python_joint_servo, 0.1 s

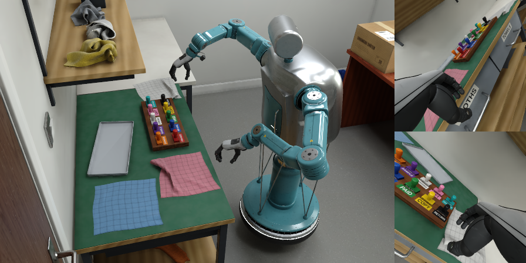R joints 127 82 -111 119 -111 65 -133, 511 -388 937, 0 0 -100, 100 -9 0, 44, tips 15 17 125, 22 76 125, 4 77 125. L joints 88 66 -103 144 20 -59 73, 428 173 826, 16 -7 -99, -90 41 -17, 35, tips 15 -22 124, 21 -73 125, 4 -72 126. Torso joints 207. Base. Camera 854 1303 1901, -20 -77 -61, -97 24 1
right.servo_j([2.219, 1.431, -1.930, 2.076, -1.946, 1.133, -2.319])
right.gripper.move(0.044)
right.move_thumb(0.015, 0.017, 0.125)
right.move_index(0.022, 0.076, 0.125)
right.move_middle(0.004, 0.077, 0.125)
left.servo_j([1.543, 1.159, -1.793, 2.511, 0.356, -1.023, 1.268])
left.gripper.move(0.035)
left.move_thumb(0.015, -0.022, 0.124)
left.move_index(0.021, -0.073, 0.125)
left.move_middle(0.004, -0.072, 0.126)
torso.move(0.207)
base.move(0.000, 0.000, 0.000)

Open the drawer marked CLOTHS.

right.servo_j([2.220, 1.432, -1.929, 2.077, -1.945, 1.135, -2.319])
right.move_thumb(0.015, 0.018, 0.124)
left.servo_j([1.326, 1.139, -1.829, 2.504, -0.084, -1.088, 1.486])
left.gripper.move(0.036)
left.move_thumb(0.015, -0.021, 0.124)
